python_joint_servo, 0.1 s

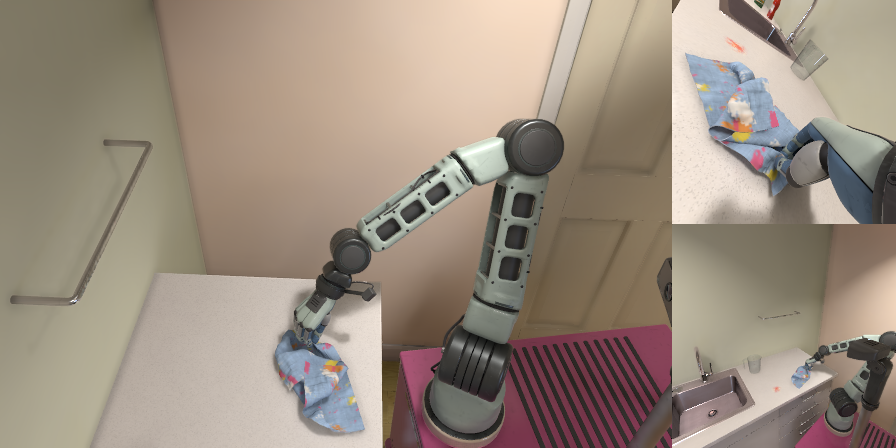R joints -55 -35 -66 142 -8 26 -43, 597 -153 847, 2 2 -100, 81 58 3, 0, tips 14 43 99, 13 53 105, 2 45 104, -10 44 102, -23 46 92. Camera 665 634 1900, -10 -73 -67, -99 13 1
arm.servo_j([-0.963, -0.619, -1.143, 2.485, -0.137, 0.458, -0.753])
arm.gripper.move(0.000)
arm.move_thumb(0.014, 0.043, 0.099)
arm.move_index(0.013, 0.053, 0.105)
arm.move_middle(0.002, 0.045, 0.104)
arm.move_ring(-0.010, 0.044, 0.102)
arm.move_little(-0.023, 0.046, 0.092)

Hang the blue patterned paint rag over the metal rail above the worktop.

arm.servo_j([-0.822, -0.620, -0.972, 2.448, -0.106, 0.495, -0.676])
arm.move_thumb(0.016, 0.060, 0.089)
arm.move_index(0.016, 0.032, 0.097)
arm.move_middle(0.003, 0.040, 0.101)
arm.move_ring(-0.010, 0.043, 0.102)
arm.move_little(-0.023, 0.045, 0.092)
